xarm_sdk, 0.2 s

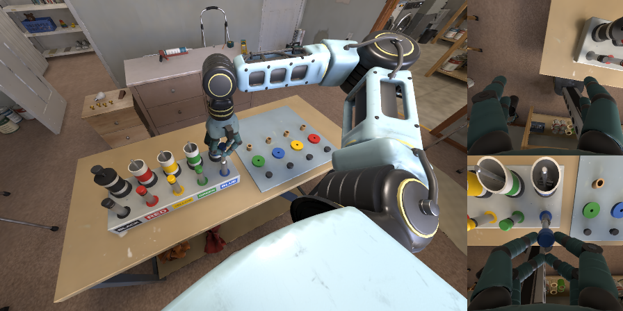R 386 -201 221, 0 0 -100, -17 -99 0, 20, tips 18 -17 131, 19 19 131, -19 6 127, -19 -6 126. L 442 361 323, 0 0 -100, 0 -100 0, 112, tips 19 66 131, 19 -66 131, -19 -66 131, -19 66 131. Base. Head -35 52. Camera 115 -43 590, 50 -36 -79, -58 -81 0
right.set_servo_cartesian([386.1, -201.2, 221.0, -179.9, 0.2, -9.8])
right.set_gripper_position(149)
right.move_thumb(18.4, -16.5, 130.6)
right.move_index(18.6, 19.2, 130.9)
right.move_middle(-18.6, 5.8, 126.5)
right.move_ring(-18.6, -6.0, 126.3)
left.set_servo_cartesian([442.4, 361.3, 323.0, 179.9, 0.1, 0.0])
left.set_gripper_position(850)
left.move_thumb(18.6, 66.1, 131.0)
left.move_index(18.6, -66.1, 131.0)
left.move_middle(-18.6, -66.1, 131.0)
left.move_ring(-18.6, 66.1, 131.0)
base.move(0.0, 0.0, 0.0)
head.move(-35.5, 51.9)

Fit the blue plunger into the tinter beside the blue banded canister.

right.set_servo_cartesian([385.7, -201.1, 215.8, -179.9, 0.1, -9.8])
right.set_gripper_position(38)
right.move_thumb(18.4, -2.6, 125.6)
right.move_index(18.6, -3.2, 121.7)
right.move_middle(-18.6, -0.8, 122.8)
right.move_ring(-18.6, 1.4, 122.9)
left.set_servo_cartesian([442.2, 361.2, 323.1, 180.0, 0.1, 0.0])
base.move(0.1, 0.0, 0.0)
